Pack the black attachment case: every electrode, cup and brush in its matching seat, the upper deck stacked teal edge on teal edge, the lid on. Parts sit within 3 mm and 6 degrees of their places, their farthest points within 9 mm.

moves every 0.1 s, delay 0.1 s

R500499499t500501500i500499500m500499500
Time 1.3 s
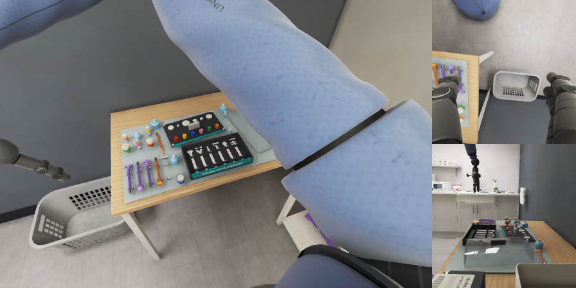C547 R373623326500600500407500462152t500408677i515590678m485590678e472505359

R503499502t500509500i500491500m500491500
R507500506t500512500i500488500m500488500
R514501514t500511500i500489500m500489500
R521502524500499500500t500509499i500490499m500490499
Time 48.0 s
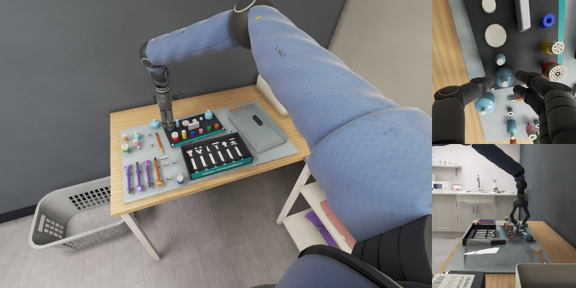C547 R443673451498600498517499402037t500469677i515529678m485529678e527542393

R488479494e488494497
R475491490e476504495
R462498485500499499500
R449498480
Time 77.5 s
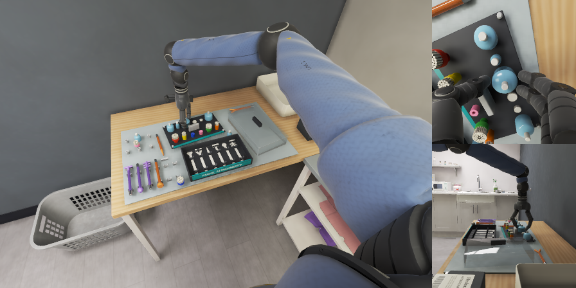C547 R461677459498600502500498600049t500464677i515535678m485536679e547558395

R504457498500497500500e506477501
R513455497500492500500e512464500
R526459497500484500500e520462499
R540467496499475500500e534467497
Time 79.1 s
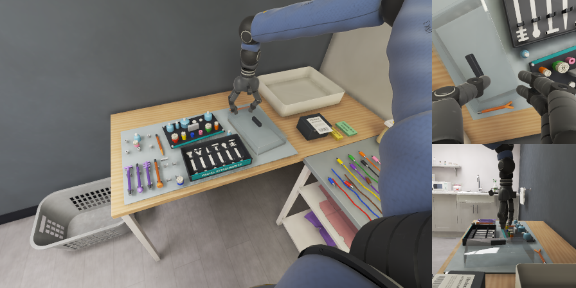C547 R538653453499600500400498492050t500464677i515535678m485536679e609527382

R540511495501475499500e528517489
R526512496500483499500e517518494
R514509498500491499500
hold
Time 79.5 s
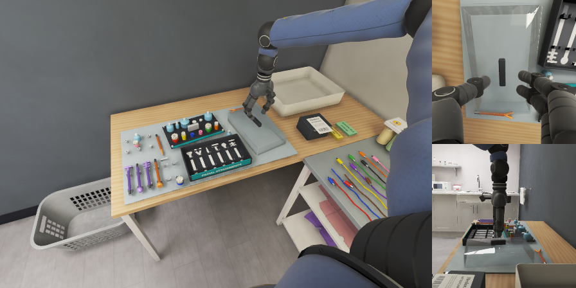C547 R552658451499600500408499461050t500463677i515535678m485536679e622531376

hold
R499497498500500500500
hold
hold
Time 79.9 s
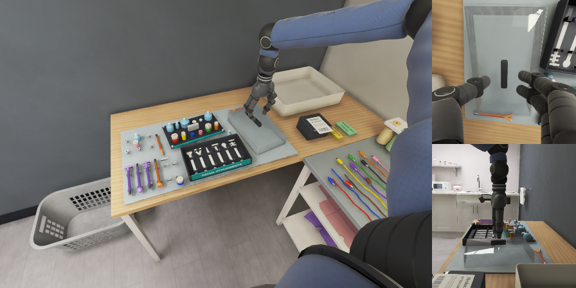C547 R553659451499600500409499460050t500464677i515535678m485536679e623532376

R499505499500498500500t500508500i500491500m500490499e497509502
R498511498500496500500t500501500i500499500m500498499
R499515498t500504499i500496499m500496499
R499514499500498500500t500505500i500494500m500495500
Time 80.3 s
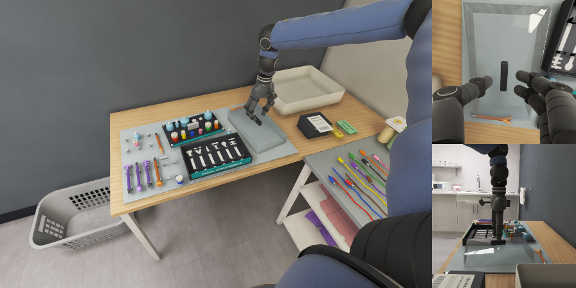C547 R553660451499600500410499457042t500467677i515532678m485531678e622532376

R500514498t500505500i500495500m500496500
R500512498i500496500m500496500
R499507499t500504500i500495500m500495500
R499504499t500502500i500498500m500498500
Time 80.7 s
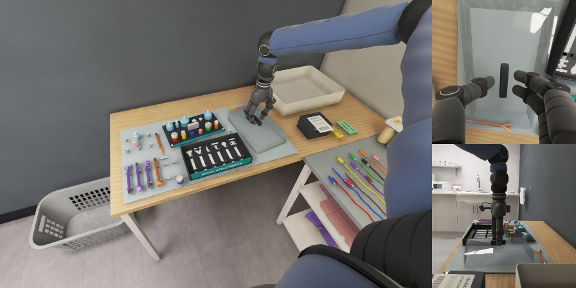C547 R553667451499600499410499455033t500472676i515527678m485527678e621535377

Rt500502500i500497500m500498500
Rt500502500m500499500
Rt500505499i500496499m500496499
Rt500501500i500499500m500499500
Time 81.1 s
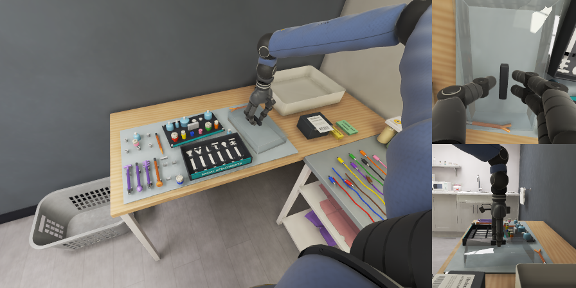C547 R553667451499600499410499455027t500475676i515524678m485524678e621536377

Rt500502500i500497500m500498500
Rt500503501i500496501m500496501
Ri500496500
Rt500504500i500495500m500495500
Rt500505500i500494500m500494500
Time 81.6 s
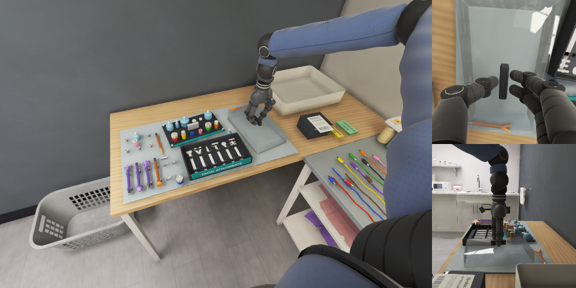C547 R553667451499600499410499455019t500479677i515519678m485520678e621536377

Rt500505500m500494500
Rt500500499i500499500m500495500
Rt500506498i500495498m500496498
Rt500515493i500489495m500490495
Rt500523489i500483492m500484492
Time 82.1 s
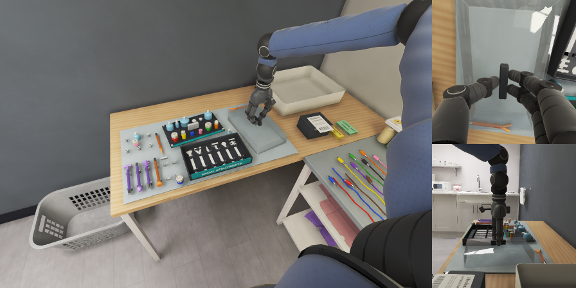C547 R553667451499600499410499455013t500481677i515516679m485516679e621536377

R500497499t500523489i500482492m500483492
R501491498
R503485496501501500500
R509482490501502500500
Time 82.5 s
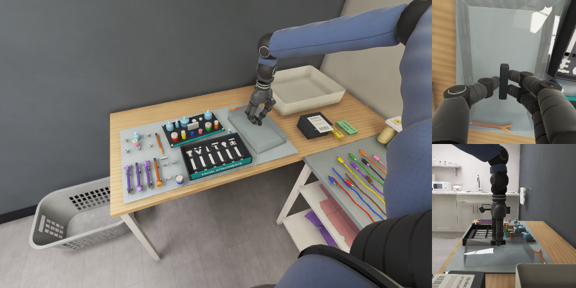C547 R553667451499600499410499455010t500483676i515515678m485515678e622536377

R515482483500503500500m500483493
R516488482500503500500e517498489
R513495486500502500500e511501493
R507498493e502502499
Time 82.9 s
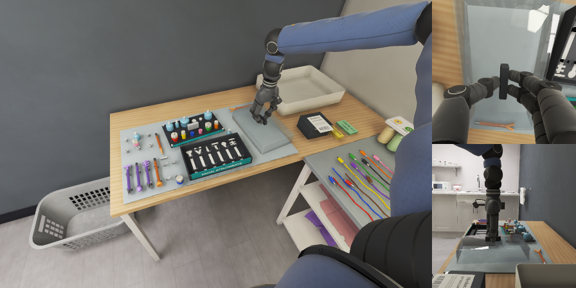C547 R558662446499600500409499458010t500483676i515515678m485515678e629534372

hold
R499496499
hold
R500496498
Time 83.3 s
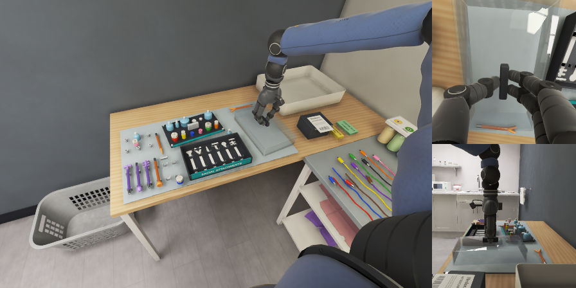C547 R560663444499600500409499459010t500483676i515515678m485515678e631534371

R500499498499501501500
R501502499
R501504499
R500504498500500501500
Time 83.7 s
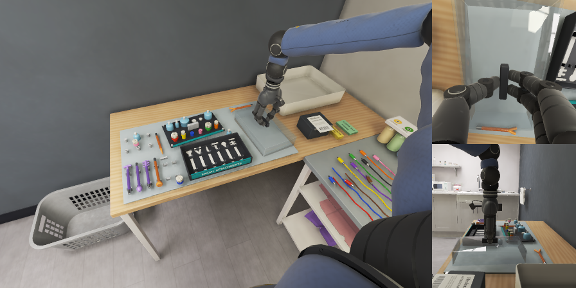C547 R561664444498600499408498460010t500483676i515515678m485515678e631535371

R499504498
R500503498
R499501499
hold
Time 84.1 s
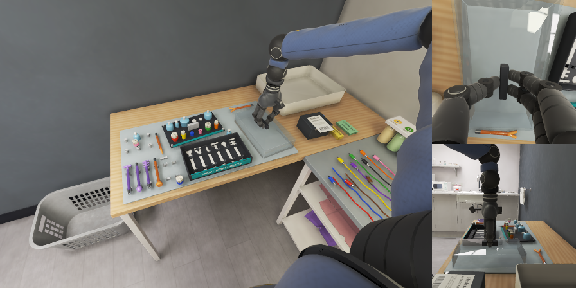C547 R561667444497600499408497460010t500483676i515515678m485515678e631537371

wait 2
R500499498t500516493i500487495m500487495
Rt500506498i500495498m500495498
Rt500499500i500501500m500501500
Rt500498500i500502500m500502500
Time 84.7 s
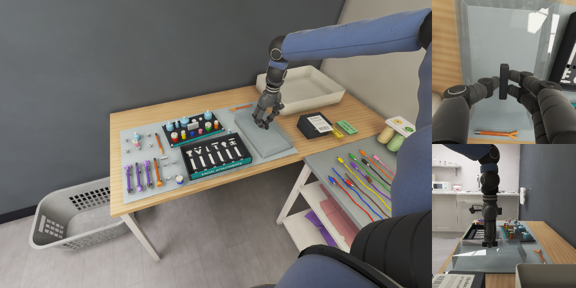C547 R561668444497600499408497460010t500483676i515515678m485515678e631537371

Rt500497500i500503500m500503500
Rt500496500i500504500m500504500
Rt500494500i500506500m500506500
R499498499t500493501m500504500
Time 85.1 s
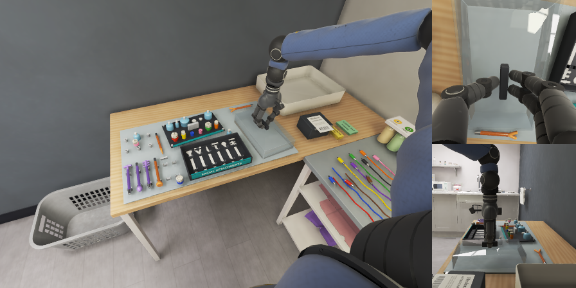C547 R561668444497600499408497460018t500479676i515519678m485519678e631537371

Rt500493501i500503500
Rm500501500
R500498499
R500493499
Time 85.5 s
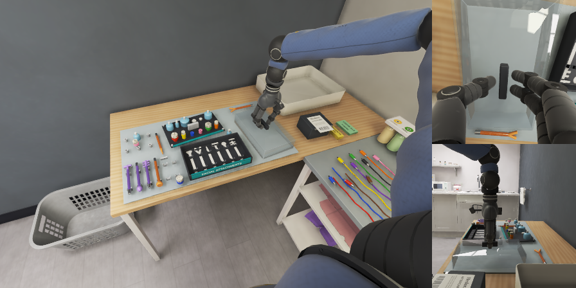C547 R561667444497600499408497460027t500473676i515523678m485523678e631537371

R499486499
R498477498t500502500
R496474498t500503500e499490499
R489480498500501499500t500503500
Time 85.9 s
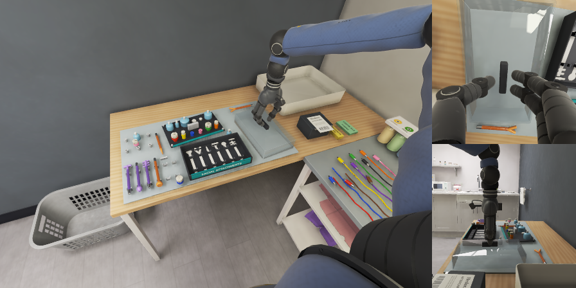C547 R561661444497600499408497460028t500473677i515523678m485523678e632535370

R478489498500503499500
R464496497500505499500
R452499496500507499500e469500519
R443504495501508499500e462502522
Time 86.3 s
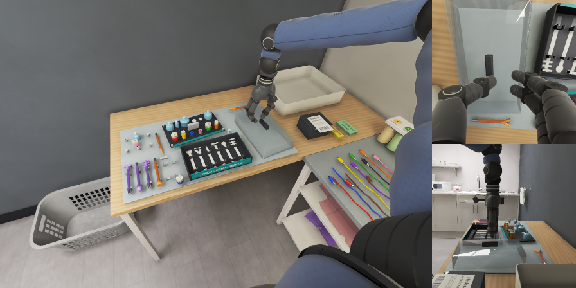C547 R549658444498600499406498465025t500475677i515523678m485523678e627533373

R440510495501508499500e456506524
R444519495500507500500e458511522
R453525497500506500500
R468523497501505500500
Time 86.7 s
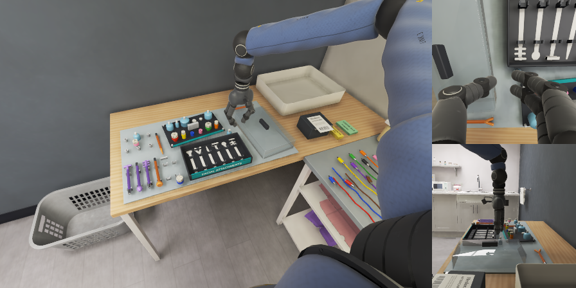C547 R527664442500600499403500476025t500475677i515523678m485523678e610534383

R480515498501503500500
R491505498
R497500498
hold
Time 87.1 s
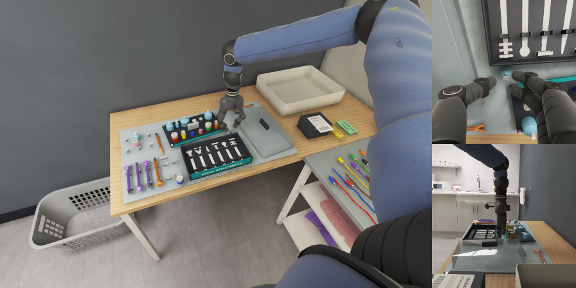C547 R519670442500600500402500479025t500475677i515523678m485523678e602538386

hold
R499505499t500499500i500501500m500501500
R499511499
R500515499
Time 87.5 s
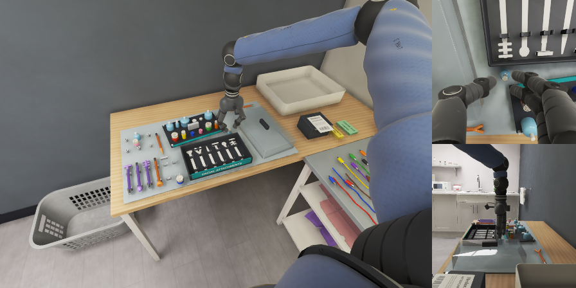C547 R519671442500600500402500479026t500475677i515523678m485523678e602539387

R500514500500500501500
R500513499
R500511498
R499507498
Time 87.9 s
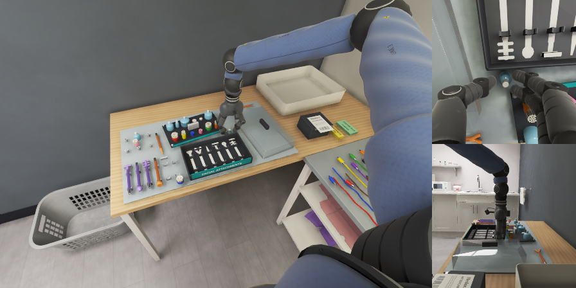C547 R519678442499600499402499479027t500474677i515524678m485524678e601543387

R499504499
hold
hold
hold
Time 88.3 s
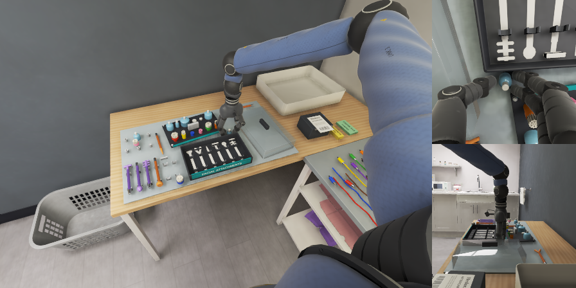C547 R519680442499600500402499479027t500474677i515524678m485524678e601544387

Rt500505500i500495500m500495500
hold
Rt500505500i500495500m500495500
Rt500505500i500495500m500494500
Rt500505500i500495500m500495500
